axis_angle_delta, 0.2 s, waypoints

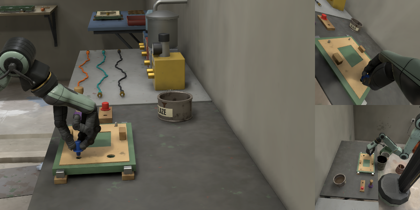R 490 -19 78, 0 0 -100, 92 38 0, 5, tips 19 43 149, 31 66 151, 8 68 150, -13 52 67. Camera 645 -1110 517, 4 95 -31, 100 -4 -2

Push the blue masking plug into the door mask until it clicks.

position: 0.0 0.0 -0.9; gripper: 0.0; thumb: 0.2 1.3 -0.4; index: -0.2 -0.9 -0.3; middle: 0.0 -0.6 -0.3; ring: 0.0 0.0 0.0
